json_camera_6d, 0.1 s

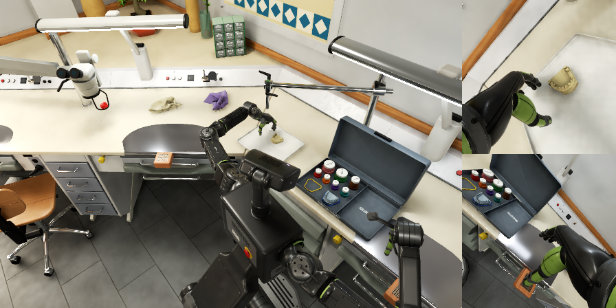R 555 291 1052, 6 70 71, 63 -58 52, 96, tips 15 -12 123, 21 106 124, 4 106 125, -13 107 122, -28 104 102. L 209 -135 1793, 6 70 71, -88 38 -30, 73, tips 15 -3 124, 24 -91 125, 6 -91 126, -10 -40 66, -21 -39 60. Base. Camera 1235, -6 -70 -71
{"right": {"position": [0.555, 0.291, 1.052], "rotation": [-0.778, -0.416, 0.471, 0.626, -0.581, 0.520], "gripper": 0.096, "thumb": [0.015, -0.012, 0.123], "index": [0.021, 0.106, 0.124], "middle": [0.004, 0.106, 0.125], "ring": [-0.013, 0.107, 0.122], "little": [-0.028, 0.104, 0.102]}, "left": {"position": [0.209, -0.135, 1.793], "rotation": [0.480, 0.604, -0.636, -0.875, 0.379, -0.301], "gripper": 0.073, "thumb": [0.015, -0.003, 0.124], "index": [0.024, -0.091, 0.125], "middle": [0.006, -0.091, 0.126], "ring": [-0.010, -0.040, 0.066], "little": [-0.021, -0.039, 0.060]}, "base": [0.000, 0.000, 0.000]}

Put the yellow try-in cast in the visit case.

{"right": {"position": [0.555, 0.291, 1.052], "rotation": [-0.778, -0.416, 0.471, 0.626, -0.582, 0.519], "gripper": 0.096, "thumb": [0.015, -0.012, 0.123], "index": [0.021, 0.106, 0.124], "middle": [0.004, 0.106, 0.125], "ring": [-0.013, 0.107, 0.122], "little": [-0.028, 0.104, 0.102]}, "left": {"position": [0.226, -0.129, 1.790], "rotation": [0.481, 0.606, -0.633, -0.875, 0.382, -0.298], "gripper": 0.074, "thumb": [0.015, -0.003, 0.124], "index": [0.023, -0.091, 0.125], "middle": [0.006, -0.091, 0.126], "ring": [-0.010, -0.040, 0.066], "little": [-0.021, -0.039, 0.060]}, "base": [0.000, 0.000, 0.000]}
